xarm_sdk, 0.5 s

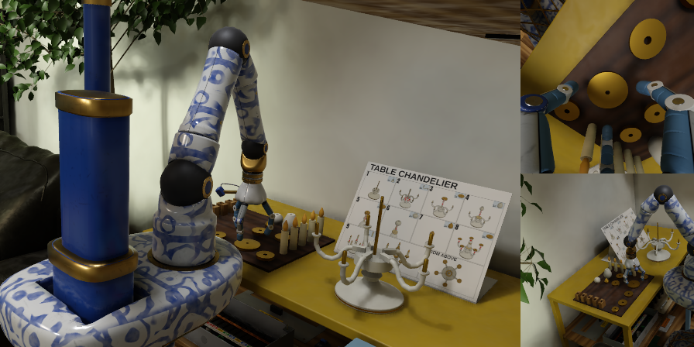R 408 111 63, 0 0 -100, 96 29 0, 93, tips 0 -55 147, 48 27 146, -47 27 147. Base. Camera -631 -772 582, 75 62 -25, 65 -76 7
arm.set_servo_cartesian([407.9, 110.8, 62.6, -179.9, -0.1, 106.9])
arm.set_gripper_position(559)
arm.move_thumb(0.0, -54.9, 146.8)
arm.move_index(47.5, 27.4, 146.4)
arm.move_middle(-47.1, 27.3, 146.7)
base.move(0.0, 0.0, 0.0)

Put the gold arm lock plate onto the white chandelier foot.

arm.set_servo_cartesian([408.0, 112.0, 52.7, -180.0, -0.1, 107.4])
arm.set_gripper_position(561)
arm.move_thumb(0.0, -55.1, 146.8)
arm.move_index(47.9, 27.8, 147.1)
arm.move_middle(-47.6, 27.7, 146.6)
base.move(-0.1, 0.2, 0.0)
